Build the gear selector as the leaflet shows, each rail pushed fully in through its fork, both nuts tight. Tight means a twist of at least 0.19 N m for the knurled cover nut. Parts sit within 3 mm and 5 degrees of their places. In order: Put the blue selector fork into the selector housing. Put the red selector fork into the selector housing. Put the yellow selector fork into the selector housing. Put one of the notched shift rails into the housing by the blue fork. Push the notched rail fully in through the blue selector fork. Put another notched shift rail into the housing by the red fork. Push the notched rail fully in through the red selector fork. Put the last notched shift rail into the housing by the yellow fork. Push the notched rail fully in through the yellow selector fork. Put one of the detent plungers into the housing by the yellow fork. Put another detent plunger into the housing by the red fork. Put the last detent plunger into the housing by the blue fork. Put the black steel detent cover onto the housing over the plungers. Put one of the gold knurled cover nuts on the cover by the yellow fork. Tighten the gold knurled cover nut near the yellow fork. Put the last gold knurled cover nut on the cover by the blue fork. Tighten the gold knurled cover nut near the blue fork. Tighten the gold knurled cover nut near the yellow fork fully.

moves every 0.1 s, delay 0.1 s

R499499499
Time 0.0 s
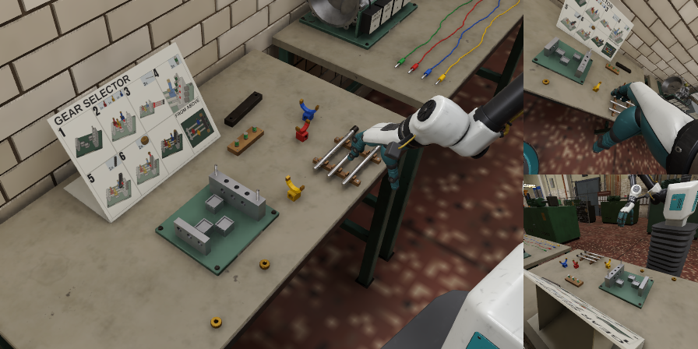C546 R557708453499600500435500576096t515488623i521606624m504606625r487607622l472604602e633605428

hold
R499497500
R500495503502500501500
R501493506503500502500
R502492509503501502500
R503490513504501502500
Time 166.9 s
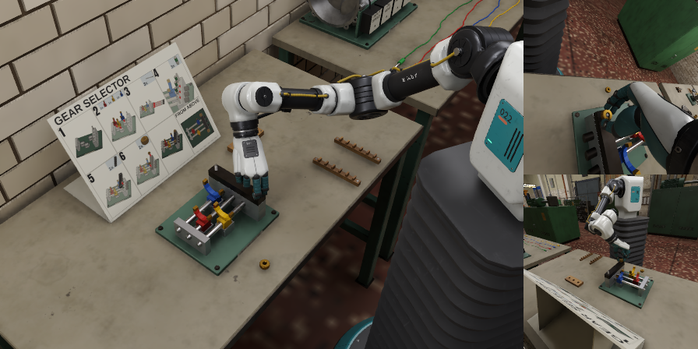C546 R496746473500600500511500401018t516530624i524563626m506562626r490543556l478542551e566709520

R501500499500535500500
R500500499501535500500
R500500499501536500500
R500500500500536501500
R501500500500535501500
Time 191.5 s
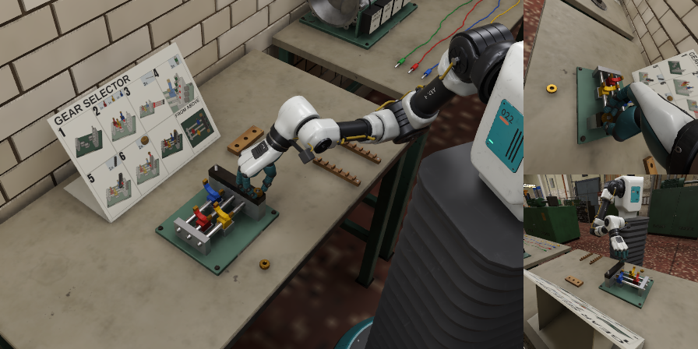C546 R495747472500600500404500471015t510526624i523555624m505558625r490541557l478541551e588724509

R499498501501509501500
R499498501500508500500
R499498501500508500500
R499499501501508500500t513543479i496480490r500501499l500500499
R499498501501507500500
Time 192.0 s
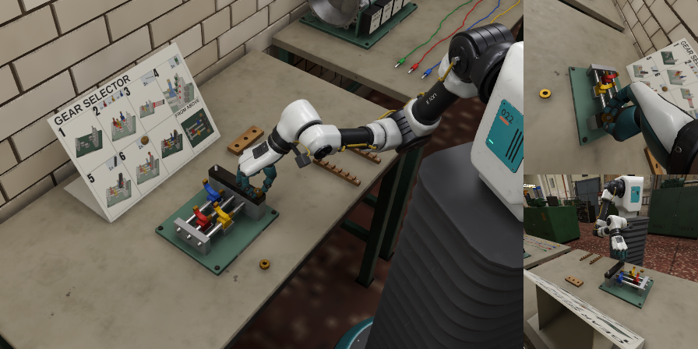C546 R495747473500600500401500484015t510526624i523554624m505558625r490542556l478542551e589727504

R499498501501505500500
hold
hold
R499498501500501500500t512535486i495486493m499482490
Rt504512497i498495498m500494497
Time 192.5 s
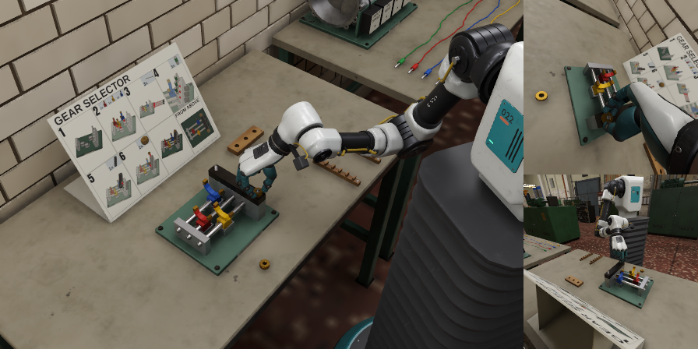C546 R495747473500600500401500488015t510526624i524554624m507558625r490543555l478542550e589728502

Rt500499500i501501500m499501500
Rt499498500i501502500m498503500
Rt500496499i501504499m499505500
Rt502494500i501513500m499511500r500498504l501499504
Rt504496500i500514500m500509500r500499503l500499503
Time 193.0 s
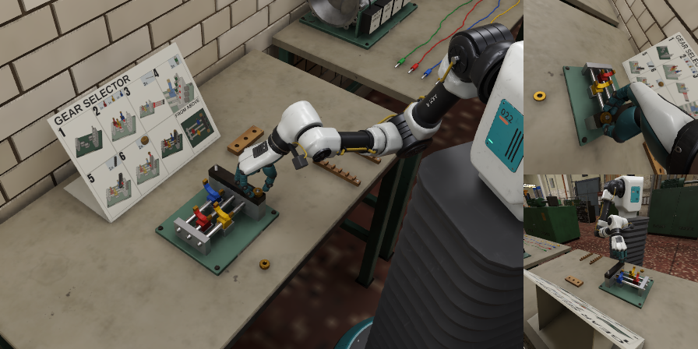C546 R495747473500600500401500489027t511520623i526561624m506564625r490542556l478541551e589727502

Rt503502501i498509501r500498507l501498506
R501499498t502505501r500499504l500499503
R502499498
R504499499500499500500r500500502l500500502
R504499500500492500500t501501500
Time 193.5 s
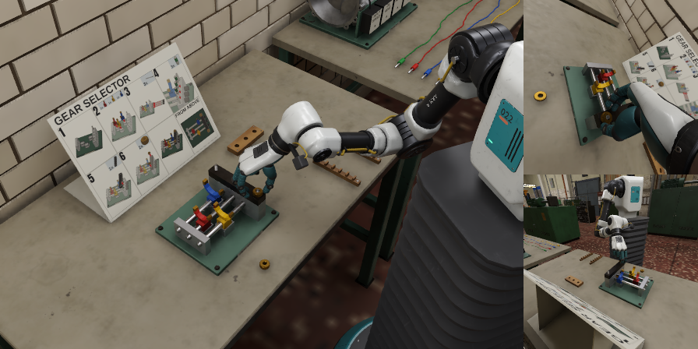C546 R495747473500600500401500488032t514523625i524570625m506570625r490540563l478539557e589728502

R503499500500484500500r500500502
R502499500500477500500r500500502l501500502
R501498499500472500500r500500502
R500498498500472500500
R499498498499476500500
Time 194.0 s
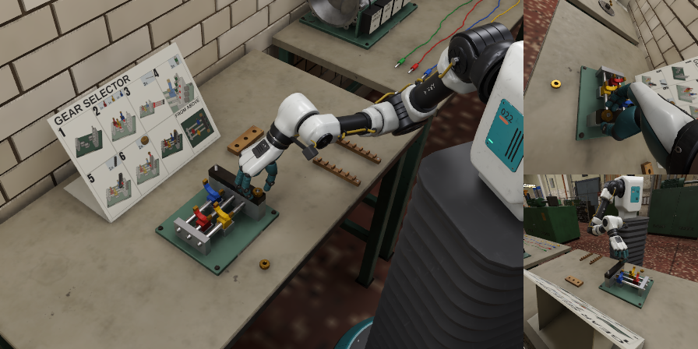C546 R496747473500600501413500451031t515523625i524570625m506570625r490540566l479539560e586719519

R498499497499486500500
R497499496
hold
hold
hold
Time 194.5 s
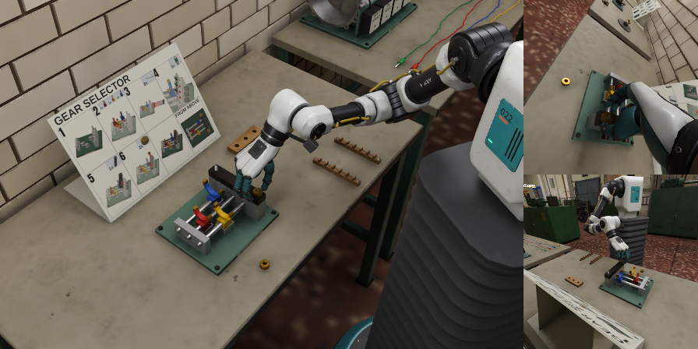C546 R495747473500600500420500441032t515522625i524570625m506570625r490540566l479539560e584717521

Rt500502500
hold
Rt500501500i500495500m500495500
hold
Ri500495500m500495500
Ri500495500m500495500
Ri500495500m500495500
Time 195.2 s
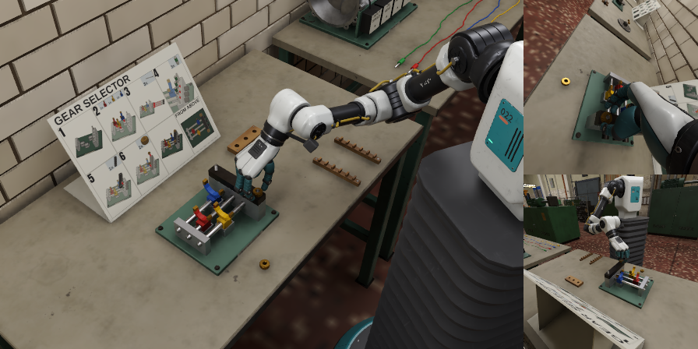C546 R495747473500600500420500441027t515523625i524565625m506564625r490540566l479539560e584717521

Ri500495500m500495500
Ri500495500m500495500
Ri500495500m500495500
Ri500495500m500499500
Rt500504499i500499499m500499499
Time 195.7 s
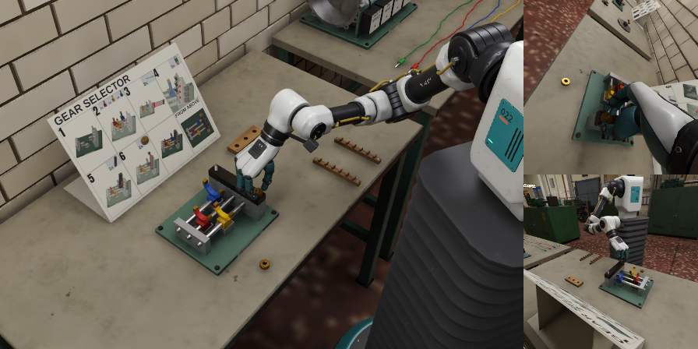C546 R495747473500600500420500441021t515522625i524558626m506558626r490540566l479539560e584717521

Rt502522495i498492497m499491496r500500499l500500499
Rt504537486i496485493m499484491r500500497l500500497
Ri496484493m499484491l501500497
Rt504535486i497483493m498483491r500500497
R500498499500502500500t503535487r500500497l501501498
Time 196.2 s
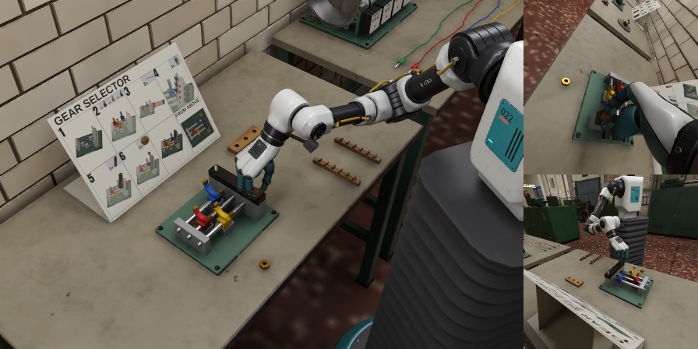C546 R495747473500600500420500441016t515526624i524556625m505557625r490540563l479539557e584717521

R499498499500507500500t504537485i496482492m500482491l501500498
R499498498500511500500t504540482i494480490m504485492r500500497l500500498
R499498498501511500500t505544479i494477489m503483490l500500498
R500499498500509500500t505546477i497473487m501480488r500501497l500500498
R501499497500508500500l500501498
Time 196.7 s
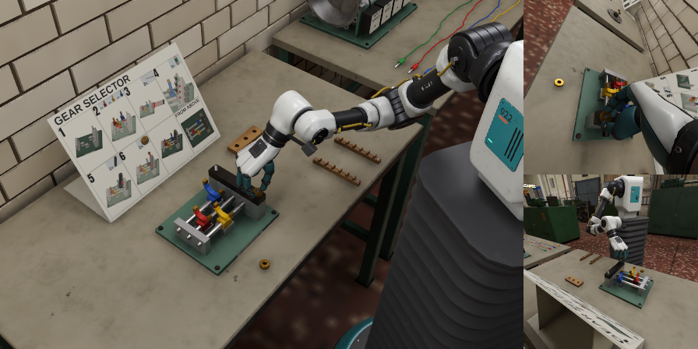C546 R495747473500600500412500453015t514526624i524557626m506555625r490540559l479540553e586720517

R501499497500508500500i495475487m499481488r500501498l500501498
R501499497500508500500
R501499498500508499500
R500499498500508499500m499480488r500501499l500501499
R500499498500508499500
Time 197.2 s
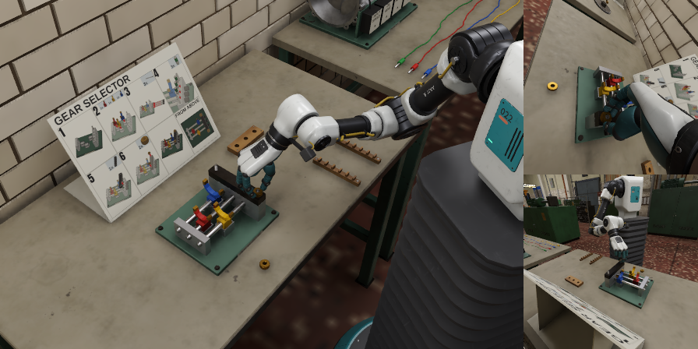C546 R495747473500600500406500466015t510526624i524556625m506556625r490541557l478541551e588723512

R501499498500508500500
R501499498500508500500t512546477i495476488r499501499
R501499498500508499500
R501499498500508499500
R501499498500508499500
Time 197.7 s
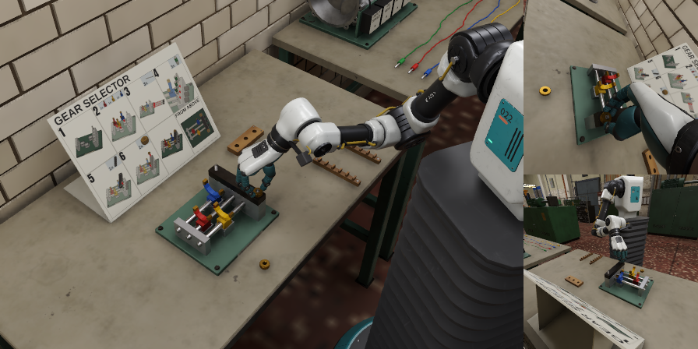C546 R495747473500600501402500479015t509527624i524556625m507556625r490543556l478542551e589726506

R501499498500508500500t514546477m498478487
R500499498499507500500
R500499499500505499500t516546477m498478487
hold
hold
